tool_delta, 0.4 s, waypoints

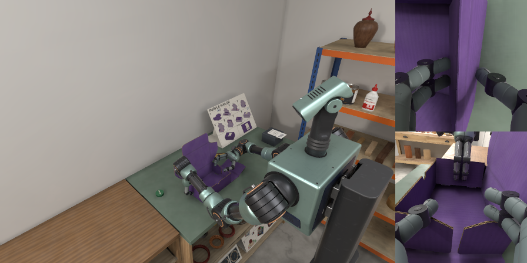R 102 924 1130, -72 13 -68, -69 -15 70, 55, tips 0 -37 145, 12 36 147, -12 36 147. L -50 967 984, 23 95 22, -69 32 -65, 29, tips 0 26 144, 12 -20 146, -12 -20 145. Base. Camera 1008, -2 51 86, 100 4 0

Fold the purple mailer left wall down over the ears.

R493497500500500501501t500498501i500500499m500498499 L500502503495500500478t500491498i500508499m500508499 B500500500
